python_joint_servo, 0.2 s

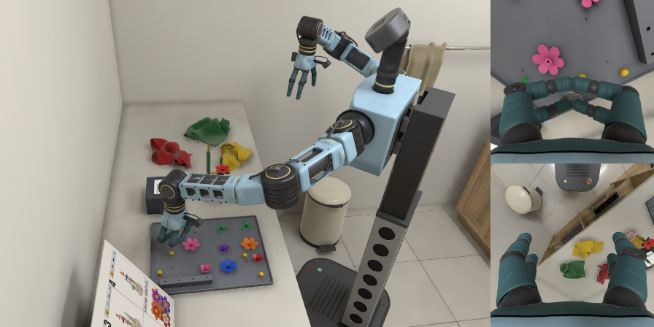R joints 98 24 -63 110 109 -115 2, 344 -51 1189, 0 0 -100, 0 100 0, 112, tips 19 -66 131, 19 66 131, -19 66 131, -19 -66 131. L joints 65 81 -80 72 -90 74 87, 425 581 894, 1 1 -100, -11 99 1, 0, tips 19 6 107, 19 -6 107, -19 -10 109, -19 8 108. Torso joints 733. Base. Camera -180 1256 1855, 40 -70 -59, -85 -53 6
right.servo_j([1.719, 0.420, -1.100, 1.921, 1.908, -2.011, 0.039])
right.gripper.move(0.112)
right.move_thumb(0.019, -0.066, 0.131)
right.move_index(0.019, 0.066, 0.131)
right.move_middle(-0.019, 0.066, 0.131)
right.move_ring(-0.019, -0.066, 0.131)
left.servo_j([1.134, 1.412, -1.398, 1.258, -1.565, 1.294, 1.518])
left.gripper.move(0.000)
left.move_thumb(0.019, 0.006, 0.107)
left.move_index(0.019, -0.006, 0.107)
left.move_middle(-0.019, -0.010, 0.109)
left.move_ring(-0.019, 0.008, 0.108)
torso.move(0.733)
base.move(0.000, 0.000, 0.000)

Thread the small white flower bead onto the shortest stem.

right.servo_j([1.719, 0.419, -1.100, 1.921, 1.907, -2.010, 0.039])
left.servo_j([1.167, 1.472, -1.363, 1.515, -1.601, 1.370, 1.641])
left.move_thumb(0.019, 0.004, 0.106)
left.move_index(0.019, -0.001, 0.105)
left.move_middle(-0.019, -0.004, 0.104)
left.move_ring(-0.019, 0.002, 0.105)
